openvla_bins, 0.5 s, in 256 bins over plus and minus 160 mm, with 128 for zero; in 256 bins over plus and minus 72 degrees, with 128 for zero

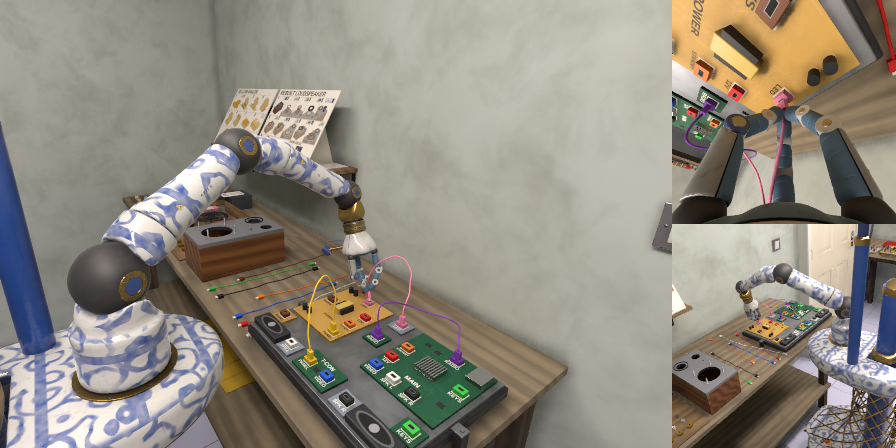R 84 166 1021, 22 97 7, 66 -20 73, 1, tips 0 -9 147, 8 5 147, -6 4 146. Base. Camera 588, 2 -94 -33

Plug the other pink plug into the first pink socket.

127 129 129 132 118 129 0 128 128 128 129 128 128 128 128 128 128 128 128
